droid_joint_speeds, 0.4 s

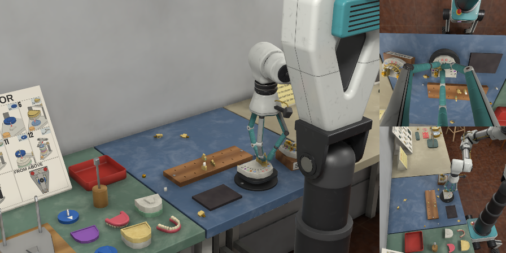R joints 32 46 -70 134 43 -100 15, 360 -150 82, 3 -5 -100, 46 89 -3, 5, tips 0 -14 199, 0 0 199, -12 6 199. Torso joints 514. Base. Camera -753 878 869, 74 -52 -42, -58 -82 -1

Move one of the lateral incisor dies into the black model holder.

[-0.04, -0.02, -0.05, -0.07, -0.10, 0.05, -0.02, 1.00, 0.000, 0.000, 0.000, 0.000, 0.000, 0.000, 0.000, 0.000, 0.000, 0.000, 0.000, 0.000, 0.000]
